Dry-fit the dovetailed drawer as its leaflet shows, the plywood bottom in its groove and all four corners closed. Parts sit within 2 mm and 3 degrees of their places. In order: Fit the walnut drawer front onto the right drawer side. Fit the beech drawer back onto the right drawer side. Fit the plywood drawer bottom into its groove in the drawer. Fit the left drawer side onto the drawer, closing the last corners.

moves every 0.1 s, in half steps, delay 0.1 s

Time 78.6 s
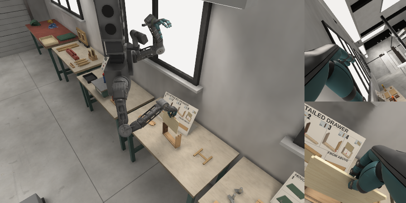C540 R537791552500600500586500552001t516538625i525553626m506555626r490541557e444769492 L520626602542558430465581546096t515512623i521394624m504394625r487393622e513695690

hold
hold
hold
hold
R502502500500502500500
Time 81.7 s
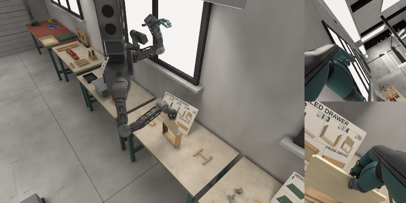C540 R538800552502600495588500547001t517538625i525554626m506555626r490539558e442771494 L520626602542558430465581546096t515512623i521394624m504394625r487393622e513695690

hold
hold
R494518495503500494500
R489538493507502491500
R486558495
R494566497502500496500
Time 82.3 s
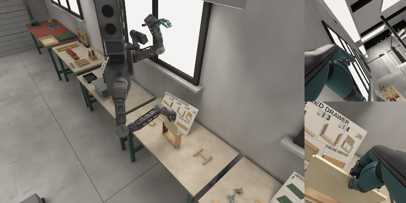C540 R536805551506600498588496547001t517538625i525554626m506555626r490539558e438771493 L520626602542558430465581546096t515512623i521394624m504394625r487393622e513695690

R502576500
R500580500500500500500
R500578500
R500572500502500500500
R500560498504500502500
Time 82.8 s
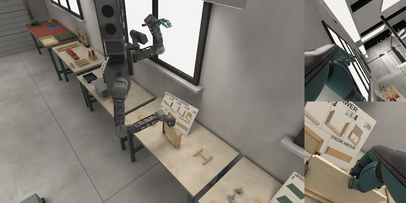C540 R536824551507600498588495547001t517538625i525554626m506555626r490539558e433775497 L520626602542558430465581546096t515512623i521394624m504394625r487393622e513695690

R502542498
R504522498
R502510498502500500500
hold
R500500498
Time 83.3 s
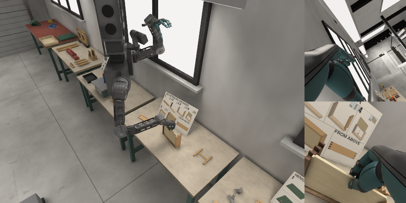C540 R537832551505600501588495547001t517538625i525554626m506555626r490539558e433777499 L520626602542558430465581546096t515512623i521394624m504394625r487393622e513695690

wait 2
R500500500
R500504498502500502500
R502508496
R502508498
R500506500
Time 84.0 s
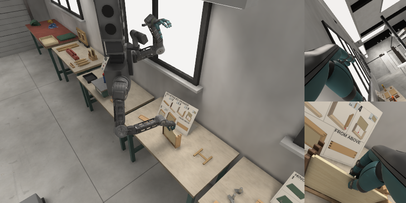C540 R537833550504600502588495547001t517538625i525554626m506555626r490539558e433777499 L520626602542558430465581546096t515512623i521394624m504394625r487393622e513695690

R498506500
hold
R500502500498500498500
R500502502496500498500
R500502502496500498500
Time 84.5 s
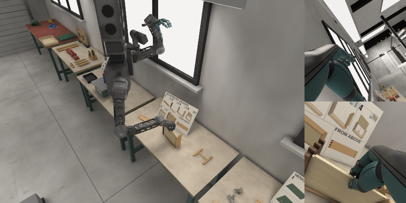C540 R537835550505600501588495547001t517538625i525554626m506555626r490539558e433777499 L520626602542558430465581546096t515512623i521394624m504394625r487393622e513695690

R500502502496500498500
R498502502
R498502504
R500502502
R500502502
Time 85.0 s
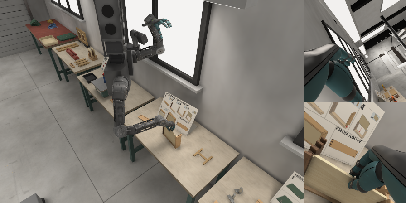C540 R536835551506600499588495547001t517538625i525554626m506555626r490539558e432778500 L520626602542558430465581546096t515512623i521394624m504394625r487393622e513695690

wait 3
Rt503512496i498493497m500496498r500499501
Rt501504499i499498499m500499499r500499500
Rt500499500i500501500m500501500r500501500
Rt500497500i500503500m500503500r500501499
Rt500495500i500505500m500505500
Rt500490499i500512500m500510499r500500504
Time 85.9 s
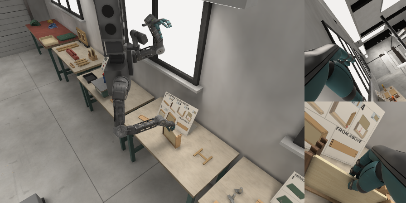C540 R536836551506600499588495547005t516536625i525556626m506557626r490540558e432778500 L520626602542558430465581546096t515512623i521394624m504394625r487393622e513695690

Rt499493499i499509499m500507499r500500505
Rt499496499i499505499m500503499r500500505
Rr500501505
Rt499501500i499499500m500499500
hold
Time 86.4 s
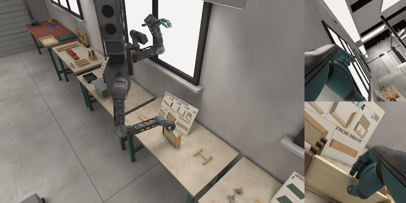C540 R536836551506600499588495547021t516529624i524565625m506565625r490540563e432778500 L520626602542558430465581546096t515512623i521394624m504394625r487393622e513695690

Rr500500501
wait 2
Lm500501500
Li498500500m500515500r500508501
Li496500500m500547485r500538496
Li495500500m501556465r502563471
Lm502543453r502555450
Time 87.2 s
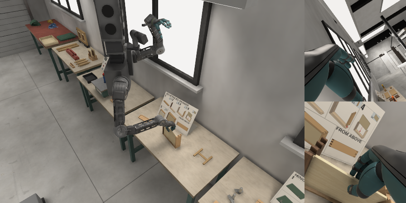C540 R536836551506600499588495547020t515530624i523564625m506564625r490540566e432778500 L520626602542558430465581546093t515512623i519394624m504413624r487405623e513695690

Li498500500m502519463r503529453
Lr501506471
Lr500500490
Lr500499495
R500496500t500488500i500512500m500512500 L504502498506500501500t500495501i500504501
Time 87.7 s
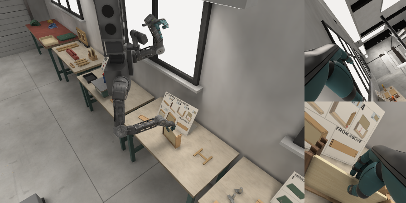C540 R536836551506600499588495547020t515530624i523564625m506564625r490540566e432778500 L520626602542558430465581546072t515512623i516395624m506457575r490460568e513695690

R500488500t500476500i500524500m500520501 L511506493518498504500r500500499
R498476500t500466500i500533500m500528501e496498498 L528522484532500507500t500494501i500505501
R498460500t501476500i500523500m500527500 L549546472544502506500t500495501i500506501m500500499e490468495
R498446502t500484499 L567572466550506505500t500498500i500502500e492476499
R498434500i500506499 L576590463550510503500i499501500e497488494
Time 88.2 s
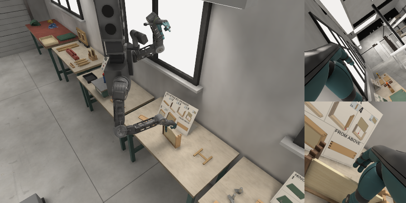C540 R536831551506600499588495547080t515499625i524596626m507592626r490540566e431777499 L525631599539572443462569561062t515506624i516401625m506457575r490460566e511690689

R498438502500494500500 L576604463546514502500e501498494
R502450504502484500500i500503500 L572610462544518504500e505510484
R509456513508470499500 L569612468540520504500e510520477
R512448519512458497500 L563618468538522503500e513530469
R510438523517452492500 L559622471534522501500
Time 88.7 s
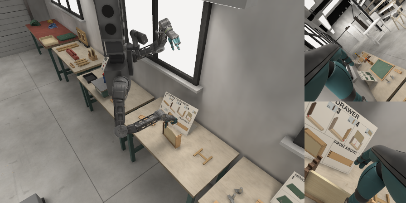C540 R536817553507600502583493556094t515492624i524602625m507601626r490540566e435772494 L544658592532590472471538588061t515505624i515402625m506457574r490460566e512690686

R504432524518448484500 L555622473532522503500
R496432522520446476500e504478482 L551624475530522503500
R486434519519448470500e489488489 L544626476528524505500
R476438518519452464500e474496496 L538630479526524504500
R465442513518456457500e462502501 L534632483524524506500
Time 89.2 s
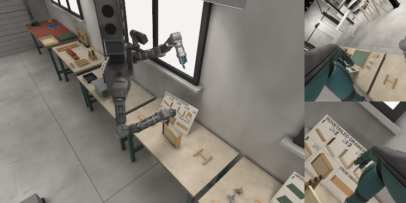C540 R537800559518596521548472583094t515493624i524601626m507601626r490540566e439765488 L557690586526596492489511599061t515505624i515402625m506457574r490460566e515700678

R459446508516460453500e447510507 L528634484522524506500
R451450506513464449500e436520516 L521636488521524508500
R446456501511470445500 L515636491519524508500
R440462497509474443500 L511636495517524510500
R438468494507478440500 L502636496515522509500
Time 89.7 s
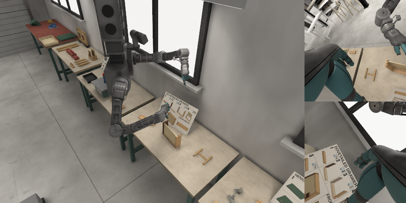C540 R527786562545578543502452588094t515493624i524601626m507601626r490540566e424768491 L563724583520598506511492599061t515505624i515402625m506457574r490460566e516713671

R438474492504482438500 L496636500515522511500
R441484491503488442500 L490636503513520511500e495552493
R449494491503492446500 L481636506513520513500
R465502493502496456500 L475632512511518513500
R478508496501498468500 L467632513509518515500
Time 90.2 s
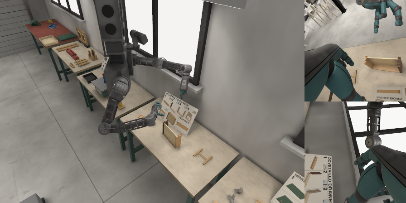C540 R513779560571546553466457584094t515493624i524601626m507601626r490540566e402776506 L561759583512598515531482593061t515505624i515402625m506457574r490460566e515727668

R490508499502498480500 L462630517509516515500
R498506500 L458628518509514515500
R500502500 L452624520507512517500e483556508
L446622523507512517500
L439618527507512517500
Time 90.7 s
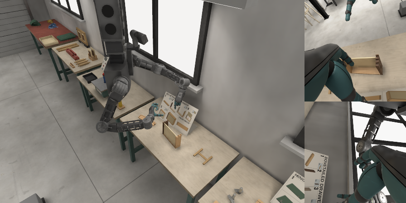C540 R510780559577533554458462583094t515493624i524601626m507601626r490540566e397778513 L551792588501598522546480587061t515505624i515402625m506457574r490460566e511743669

L433614528504510518500
L427610531504508518500
L423608533504508518500
L420604535504508518500e470552523
L418602537504506520500e468548523
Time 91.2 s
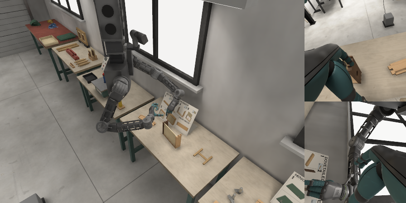C540 R510780559577534554458462583094t515493624i524601626m507601626r490540566e397778513 L533821595488596526556485581061t515505624i515402625m506457574r490460566e504759673

L414596538504504520500
L410594540504504520500
L406588540502504518500
L404586541502502518500
L408580542502502518500
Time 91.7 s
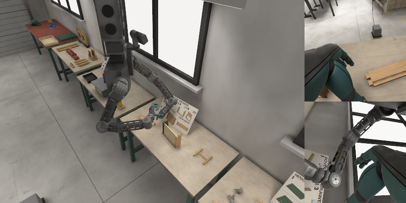C540 R510780559577534554458462583094t515493624i524601626m507601626r490540566e397778513 L510845605473591530562492578061t515505624i515402625m506457574r490460566e495771679

L416570539502502518500
L431554530503500514500
L450542522501500510500
L471526513501500506500e490506503
L487512507
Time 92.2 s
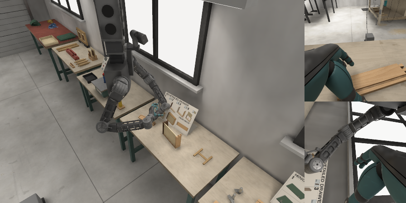C540 R510780559577534554458462583094t515493624i524601626m507601626r490540566e397778513 L489861614461586532563499578061t515505624i515402625m506457574r490460566e485780683

hold
L502500500
hold
L500500498t499494500i500505500
L496506500
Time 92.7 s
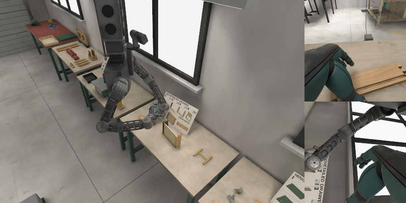C540 R510780559577534554458462583094t515493624i524601626m507601626r490540566e397778513 L488862615460586533563500578061t515505624i515402625m506457574r490460566e485780683

L494510499t500495500i500505500
L492510497t500493501i500507501r500500499
L494510497t500499500i500501500r501500500
L494510497
L492510499
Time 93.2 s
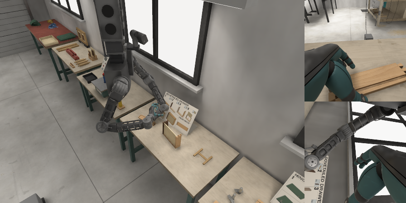C540 R510780559577534554458462583094t515493624i524601626m507601626r490540566e397778513 L487865615460586533563500577048t515497625i515410626m506457574r490460566e484781682

L492510497
L494512499r499500500
L498512498
L498512498
L498510498
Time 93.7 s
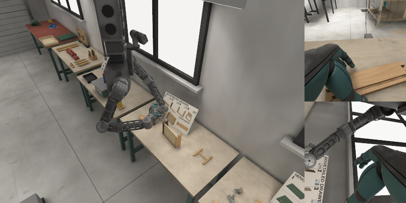C540 R510780559577534554458462583094t515493624i524601626m507601626r490540566e397778513 L485868614460586533563500578051t515498624i515408625m506457574r490460566e483782681

L498512500
L500512502
L500512500
L500512500
L500512498
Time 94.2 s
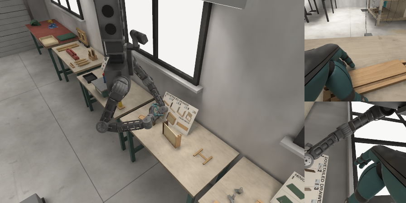C540 R510780559577534554458462583094t515493624i524601626m507601626r490540566e397778513 L485871614460586533563500577051t515498624i515408625m506457574r490460566e482782679

L500512500
L500500502
hold
Lt498500500
L500500500
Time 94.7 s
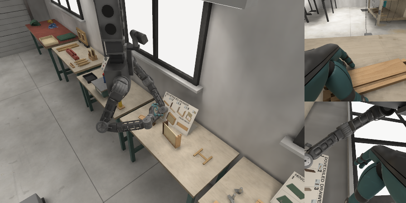C540 R510780559577534554458462583094t515493624i524601626m507601626r490540566e397778513 L485871614460586533563500577051t515498624i515408625m506457574r490460566e482782678

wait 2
Lt499494500i500505500
Lt500494500
L500498500i500505500
Lt500495500i500505500
Lt500495500i500505500
Lt500495500i500505500
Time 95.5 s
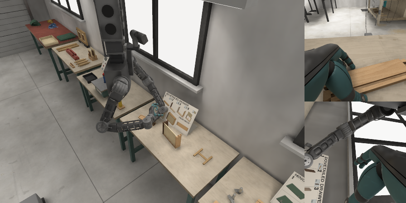C540 R510780559577534554458462583094t515493624i524601626m507601626r490540566e397778513 L485871614460586533563500577042t515493624i515414625m506457574r490460566e482782678

Lt500496500i500505500
Lt500496500i500505500
Lt500499500i500502500
Lt500495500i501506500m500500499r500500499
Lt500489499i501511499m500500497r500500497
Lt500487499i501513499
Lt501486499i501514499m500500497r500500497
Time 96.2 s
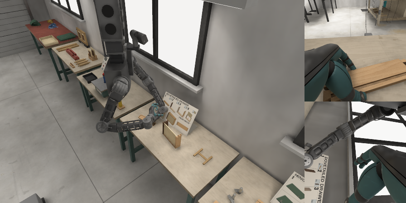C540 R510780559577534554458462583094t515493624i524601626m507601626r490540566e397778513 L485871614460586533563500578035t515488624i515420625m506457572r490460564e482782678

Lt501486499m500500497r500500497
Li501514498m500500497
Lm500500497r500500497
hold
R502500498498502502500 L500498500m500500497r500499497
R507502495495510508500 L500490500
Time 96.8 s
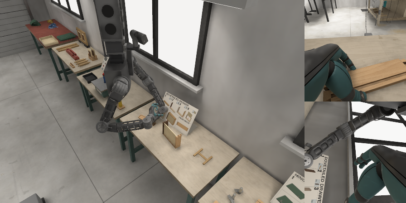C540 R510780559577534554458462583094t515493624i524601626m507601626r490540566e397778513 L485871614460586533563500577035t515488625i515420625m506457567r490460560e482782678

R517506490489518513500 L500480500498502500500m500500497r500499498
R534516475480530518500 L500468500490506497500
R554524459474540522500 L498458496480510494500m500499498r500499498
R571534446470550519500 L499446492470516493500
R580542439469554513500 L497440486463522491500
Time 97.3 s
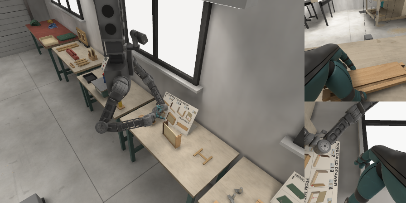C540 R519784552581552529484472595094t515493624i524601626m507601626r490540566e398775509 L485864613464590527567505574035t515488625i515420625m506456563r490458557e483782684

R580550435468556503500 L498436480457524488500
R576556435467556491500 L496436476453526488500
R566562438468552477500 L496436474453526488500
R553562449469542465500 L497440472455526488500e502492522
R531554467475526462500 L498450474461522490500e505492514
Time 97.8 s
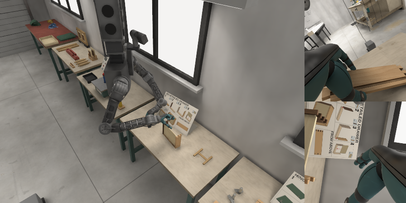C540 R538798534585547475530496595094t515493624i524601626m507601626r490540566e403778509 L485848606477597496583521552035t515488625i515420625m506456563r490458556e482780694

R514544479483512462500 L500458476467518491500
R504540482485504463500 L502464476471514491500
R495538484489500467500 L502466476474514494500
R487532489493494471500e561408379 L504470480476514494500
R484524495494488473500e558430417 L504470482478512494500
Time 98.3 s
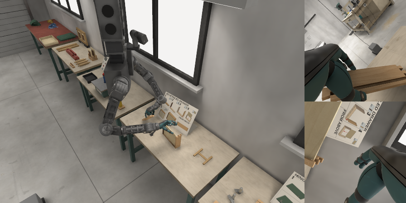C540 R540807528592515464536499593094t515493624i524601626m506601626r490540566e405770499 L485838599482594473591526532035t515488625i515421625m506456563r490458556e482779697

R482520498496484474500e549458452 L501472484478512494500
R478522502497480472500e545472468 L504468480474514494500
R463524507497466466500 L507454468465520489500
R449526513495452463500 L510440459457524486500
R436524520497442468500 L512434453453526486500
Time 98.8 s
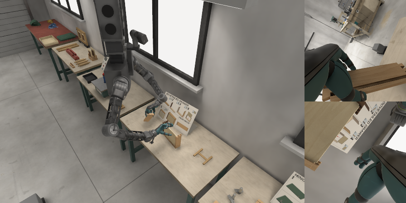C540 R534812530598488484515495599094t515493624i524601626m506601626r490540566e419759485 L486828593484586452596525512035t515488625i515421625m506456563r490458556e483779696

R431522528496438476500 L514434453453526486500
R429516534498436482500 L516434453453526484500
R426510537495434488500 L516436455455526484500
R424506541493434493500 L516446461459524486500
R424504545490434499500 L513460471465520489500
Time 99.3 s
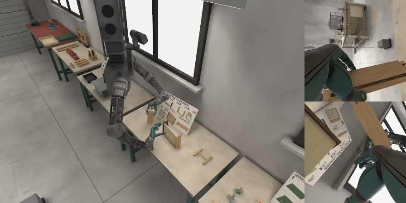C540 R515816540588472538460500592094t515493624i524601626m506601626r490540566e428757483 L490811580480563425598510482035t515488625i515421625m506456563r490458556e486779690

R423500549489434505500 L510476481475514490500
R425496553487436509500 L505486490483510492500
R429494556485436513500 L502496496492504497500
R435492554483440514500
R449492548481446514500
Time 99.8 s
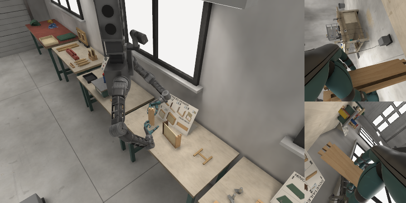C540 R494817554555484582417503556094t515493624i524601626m506601626r490540566e434753480 L491806576476551418596500472035t516488625i515421625m506456563r490458556e487778686

R466492537483456512500
R485494527487468511500
R495496516491478509500
R499496508
R500498502
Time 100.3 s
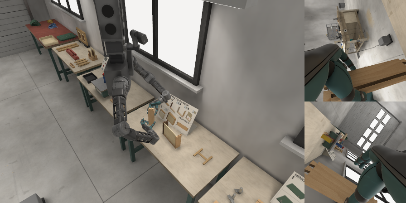C540 R487816561528500596404499528094t515493624i524601626m506601626r490540566e440752480 L491806576476551418596501472035t516488625i515421625m506456563r490458556e487779686

hold
hold
R511498515t500505500i500496500m500496500
R519496530498502500500
R524494542t500505500m500496500
R522496542t500504500i500497500m500495500
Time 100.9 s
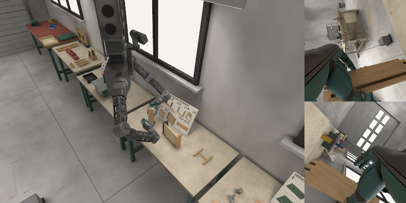C540 R489816564528500596404499528086t515496625i524598626m506598625r490540566e441753481 L491806576476551418596501472035t516488625i515421625m506456563r490458556e487779686

R517498536500502500500t500505500i500496500
R509500529t500505500m500495500
R505500516t500505500i500497500m500495500
R503500508t500505500i500497500m500495500
Rt500505500i500497500m500495500 Lt499486498r500499500
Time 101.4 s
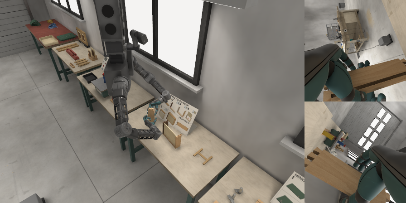C540 R492815572529500596404499529074t515503624i524593626m506591625r490540566e443757483 L491806576476551418596501472035t516488625i515421625m506456563r490458556e487779686

Rt500504500i500497500m500495500
Rt500504500i500497500m500495500
Rt500504500i500497500m500495500
Rt500504500i500497500m500495500
Rt500504500i500497500m500495500
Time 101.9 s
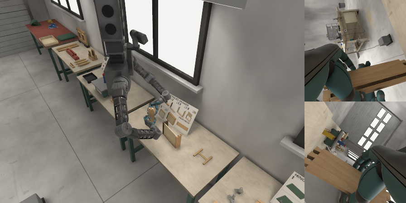C540 R493815573529500596404499529062t515509624i523588626m506584626r490540566e443757483 L491806576476551418596501472035t515488624i515421625m506456563r490457556e487779686

Rt500504500i500497500m500500499
Rt500499500i500497500m500501500
Ri500496500
Ri500496500
Ri500496500
Ri500500499
Rt500505500i500499500m500498500 Lt501486499i501512499
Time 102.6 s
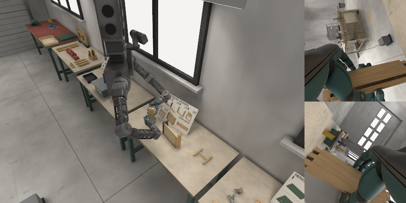C540 R493815573529500596404499529057t515510624i523582626m506584626r490540566e443757483 L491806576476551418596501472035t514489624i515421625m506456563r490457556e487779686

Rt500509500i500497500m500495499r500500498
Rt501512499i500495500m500494499r500500497
hold
Rt501511499i500493500m500493499r500500497
Rr500500497 Lt502486498i501514498
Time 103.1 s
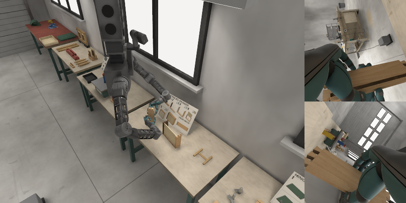C540 R493815573529500596404499529054t515513624i524582626m507583625r490540563e443757483 L491806576476551418596500472035t515488624i515420626m506456563r490457556e487779686

Ri499493499
Rr500500497
hold
Rr500501497
hold
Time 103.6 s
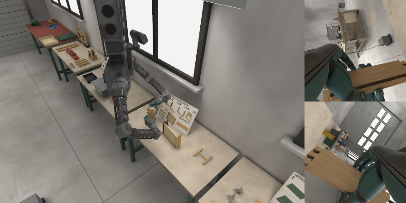C540 R493815573529500596404499529054t515513625i523581625m507582625r490540559e443757483 L491806576476551418596500472035t515488624i515421625m506456563r490457556e487778686

hold
Rt500511499r500501499 Lt500493500i500506500
Lt500499500i500500501
Lt500502500i500498500
Rr500501499 Lt500504500i500496500
Lt500510500i500489499m500501503r500501502
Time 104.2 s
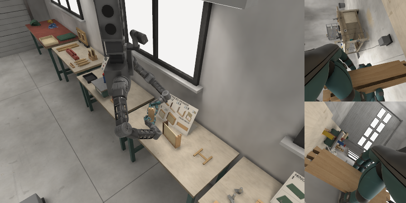C540 R493815573529500596404499529054t515513625i523581625m507582625r490542557e443757483 L491806576476551418596500472038t515490624i515419626m506456563r490457556e487778686

Lm500500506r500502506
Lt500505500i500494500m500502507r500503507
Lm500500506r500502506
Lt500499500m500500505r500501505
Lt500499500m500499504
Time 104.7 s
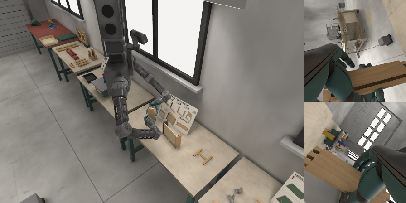C540 R493815573529500596404499529054t515513625i523581625m507582625r490543556e443757483 L491806576476551418596501472051t515499624i515409626m506457570r490460563e487779686

hold
hold
L502498504
L503494510
L506488519
